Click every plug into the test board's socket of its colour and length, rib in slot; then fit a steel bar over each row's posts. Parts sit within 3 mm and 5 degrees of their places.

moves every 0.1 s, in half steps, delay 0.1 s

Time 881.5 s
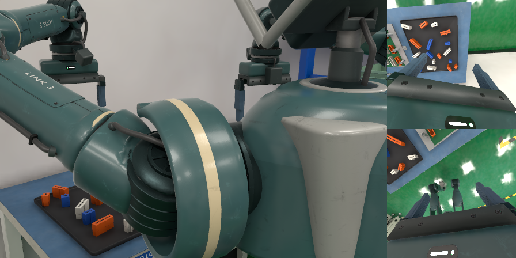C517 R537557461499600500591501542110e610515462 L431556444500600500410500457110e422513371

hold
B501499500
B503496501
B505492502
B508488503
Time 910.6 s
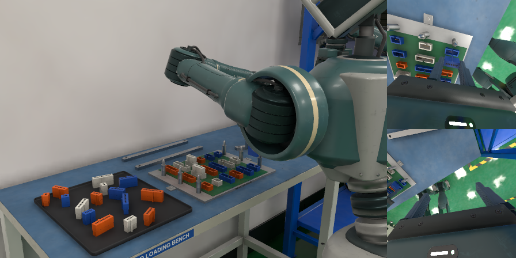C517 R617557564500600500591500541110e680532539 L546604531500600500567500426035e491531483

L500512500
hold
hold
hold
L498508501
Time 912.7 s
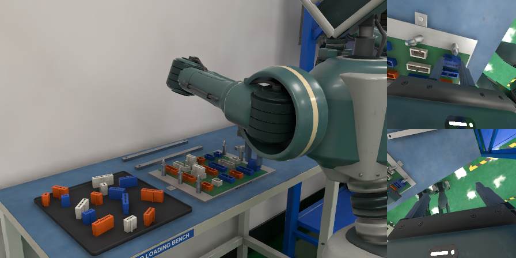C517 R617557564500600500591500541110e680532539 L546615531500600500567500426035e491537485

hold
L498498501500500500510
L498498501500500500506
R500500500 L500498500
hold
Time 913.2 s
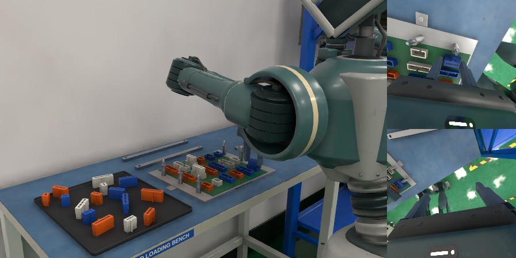C517 R617557564500600500591500541110e680532539 L546615531500600500567500426041e491537485

L500496500
L500482500
L499464498
L486452490500496500500
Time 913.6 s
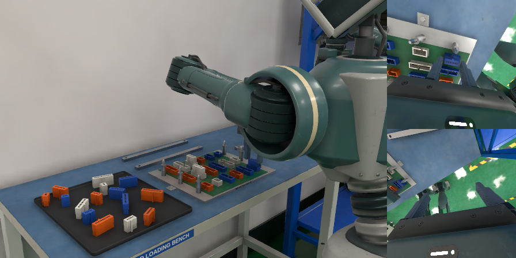C517 R617557564500600500591500541110e680532539 L546612531500600500567500426041e491536485

L468452480500492500526
L441470461500486500500
L415488442498482501500
L398500431498478501500e422486416
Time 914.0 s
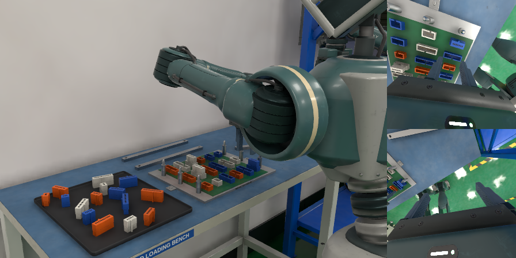C517 R617557564500600500591500541110e680532539 L536604525500600501573500432041e484530478

L394500427500476500500e423488402
L390500425500474500500e428496392
L388502426498474501500e436504385
L390502425498476501500e447508380
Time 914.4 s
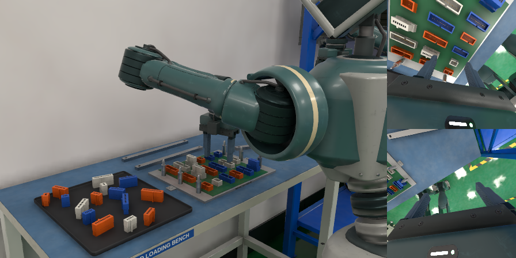C517 R617557564500600500591500541110e680532539 L513603508500600501584500446067e467528457

L390500425498476501500e459506373
L387500424498474501500e471512374
L390504425498474501500e481522375
L395514429498476501500e493524389
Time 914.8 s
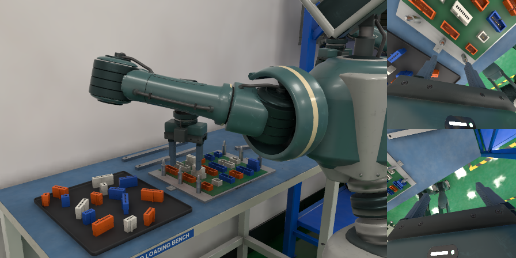C517 R617557564500600500591500541110e680532539 L488603492500600500593500463067e458531429

L403522435498480501500
L428522453498484501500
L456520471500490500500
L478512488
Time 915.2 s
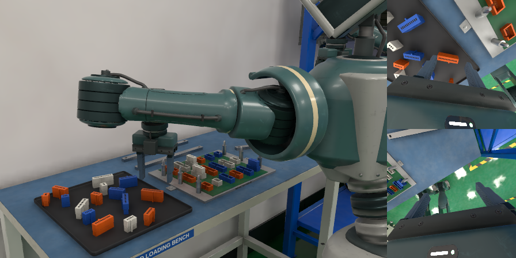C517 R617557564500600500591500541110e680532539 L471608479500600500597500477067e457536408

L492504495498498501500
hold
hold
L501512502500502500500
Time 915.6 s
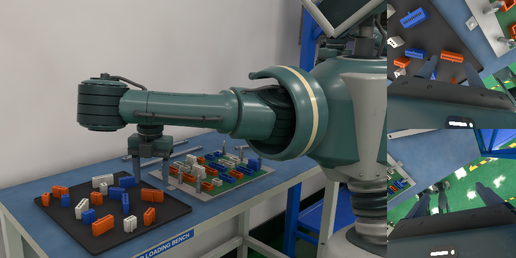C517 R617557564500600500591500541110e680532539 L469609478500600500598500478067e457537406

L502524503
L501530502
L500530500
L500524500
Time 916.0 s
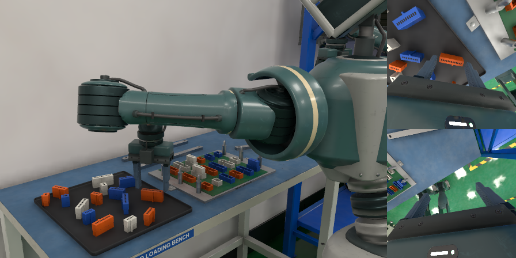C517 R617557564500600500591500541110e680532539 L469614478500600500597500477067e457538407

L500516500500500500460
L500508500501500502460
L500502500501500502460
L500500500500500500460
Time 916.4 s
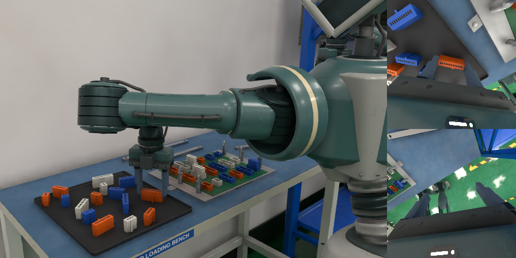C517 R617557564500600500591500541110e680532539 L469617478499600500597501477059e457539408

L500498500499500498490
L500478500500500500490
L501456502500502500490
L508434509500504500500
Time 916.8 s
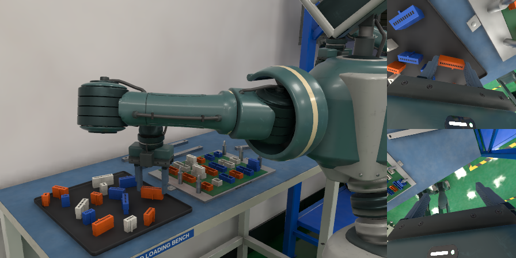C517 R617557564500600500591500541110e680532539 L469613478500600500597500477059e457539408

L519426519500508500500e501470513
L542442545500518500500
L563466571500526500500
L579486593500534500500
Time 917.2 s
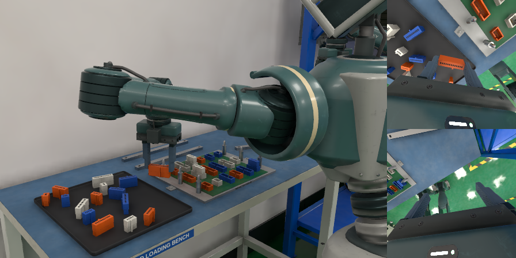C517 R617557564500600500591500541110e680532539 L476600486500600500594500467059e457533412

L588498601500538500500e516474631
L592500603500540500500e527478631
L592500603502538499500e539488627
L585504595501536497500
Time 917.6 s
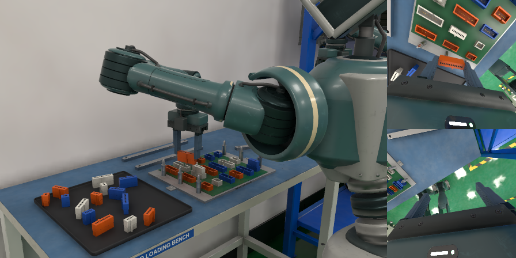C517 R617557564500600500591500541110e680532539 L495599508499600499581500442059e460528440

L572512582502532499500
L546524556502522499500
L523534530502510499500
L507534512502504499500
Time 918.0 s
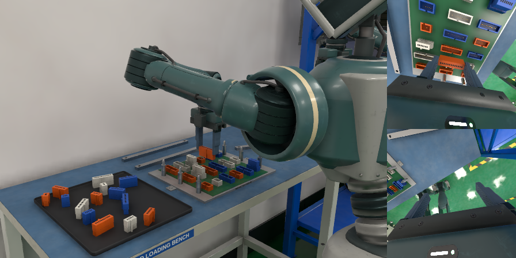C517 R617557564500600500591500541110e680532539 L508603523500600499568500427059e469529461

L500526504
L500514500
hold
hold
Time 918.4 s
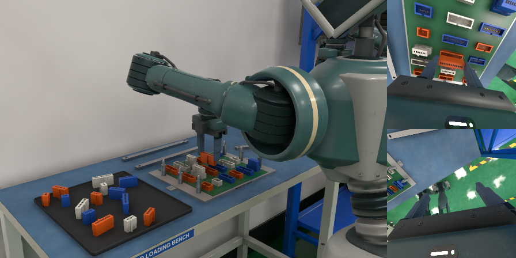C517 R617557564500600500591500541110e680532539 L509608524500600500567500426059e470532463

hold
L498506501
L499514503
L501516502
L500514500
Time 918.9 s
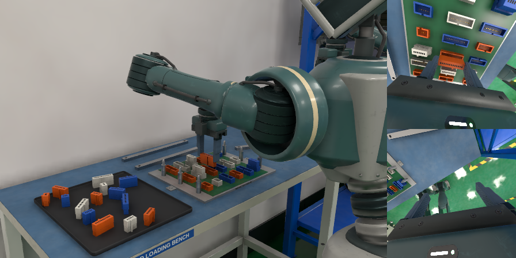C517 R617557564500600500591500541110e680532539 L509609524500600500567500426059e470533463

L500514500
L500518500
L500520500
L498522501
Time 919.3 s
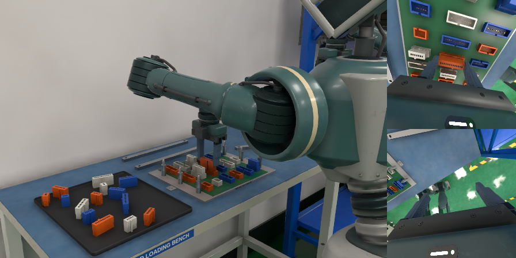C517 R617557564500600500591500541110e680532539 L509612524500600500567500426059e470535464

L498524501
L498526501
L498526501
L498518501
